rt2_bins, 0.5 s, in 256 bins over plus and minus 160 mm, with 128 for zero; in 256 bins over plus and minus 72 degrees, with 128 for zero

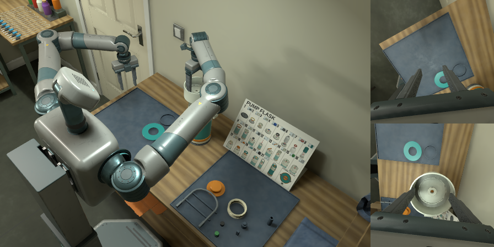R 705 37 361, 0 -1 -100, 100 -2 0, 104. L 540 387 257, 0 0 -100, 95 -31 0, 64. Base. Camera -221 -744 1393, 50 46 -73, 69 -72 1

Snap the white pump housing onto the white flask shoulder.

0 128 128 128 128 128 128 29 128 128 128 128 128 128 128 128 128 128
